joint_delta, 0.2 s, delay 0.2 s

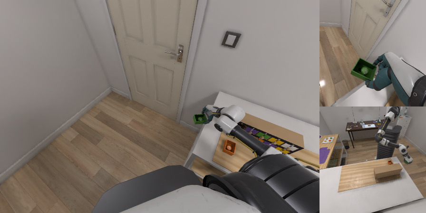R joints -23 51 109 32 -42 40, 382 -425 90, 6 17 -98, 97 -25 2, 31, tips 15 15 124, 15 76 125, 7 45 63, -10 43 56, -22 42 51. Torso joints 449. Base. Camera 62 -30 745, 59 -19 -78, -31 -95 0

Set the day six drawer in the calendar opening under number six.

R462434542228353871485t501515498i502485497m500500500r500500500l501499500 B500500500
